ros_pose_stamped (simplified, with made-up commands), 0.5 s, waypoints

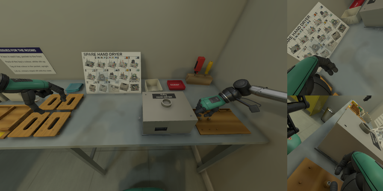R 457 -338 43, 0 7 -100, 1 100 7, 6, tips 17 31 107, 18 62 107, 6 43 74, -10 41 66, -22 39 60. L 424 358 198, 0 0 -100, -87 49 0, 64, tips 15 -8 125, 23 -86 126, 7 -87 126, -10 -41 66, -21 -39 60. Base. Camera 143 -3 483, 75 -3 -66, -3 -100 0
right_pose: {position: {x: 0.4570, y: -0.3379, z: 0.0432}, orientation: {x: -0.004, y: -0.999, z: -0.036, w: 0.001}}
right_gripper: {position: 0.0065}
right_thumb: {thumb_x: 0.0174, thumb_y: 0.0315, thumb_z: 0.1067}
right_index: {index_x: 0.0180, index_y: 0.0624, index_z: 0.1073}
right_middle: {middle_x: 0.0065, middle_y: 0.0435, middle_z: 0.0741}
right_ring: {ring_x: -0.0097, ring_y: 0.0406, ring_z: 0.0661}
right_little: {little_x: -0.0215, little_y: 0.0390, little_z: 0.0598}
left_pose: {position: {x: 0.4241, y: 0.3578, z: 0.1982}, orientation: {x: 0.507, y: -0.862, z: 0.002, w: 0.001}}
left_gripper: {position: 0.0635}
left_thumb: {thumb_x: 0.0152, thumb_y: -0.0076, thumb_z: 0.1247}
left_index: {index_x: 0.0234, index_y: -0.0856, index_z: 0.1255}
left_middle: {middle_x: 0.0065, middle_y: -0.0867, middle_z: 0.1258}
left_ring: {ring_x: -0.0098, ring_y: -0.0408, ring_z: 0.0663}
left_little: {little_x: -0.0213, little_y: -0.0388, little_z: 0.0596}
base: {forward: 0.0000, left: 0.0000, turn_left: 0.000}

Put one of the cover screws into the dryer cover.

right_pose: {position: {x: 0.4602, y: -0.3395, z: 0.0187}, orientation: {x: -0.005, y: -0.999, z: -0.036, w: 0.001}}
right_gripper: {position: 0.0067}
right_thumb: {thumb_x: 0.0174, thumb_y: 0.0318, thumb_z: 0.1060}
right_index: {index_x: 0.0180, index_y: 0.0628, index_z: 0.1073}
right_middle: {middle_x: 0.0064, middle_y: 0.0435, middle_z: 0.0748}
right_ring: {ring_x: -0.0098, ring_y: 0.0406, ring_z: 0.0664}
right_little: {little_x: -0.0212, little_y: 0.0383, little_z: 0.0596}
left_pose: {position: {x: 0.4242, y: 0.3578, z: 0.1981}, orientation: {x: 0.507, y: -0.862, z: 0.002, w: 0.001}}
left_gripper: {position: 0.0637}
left_thumb: {thumb_x: 0.0153, thumb_y: -0.0069, thumb_z: 0.1247}
left_index: {index_x: 0.0233, index_y: -0.0854, index_z: 0.1255}
left_middle: {middle_x: 0.0065, middle_y: -0.0865, middle_z: 0.1258}
left_little: {little_x: -0.0205, little_y: -0.0389, little_z: 0.0595}
base: {forward: 0.0001, left: 0.0000, turn_left: 0.000}
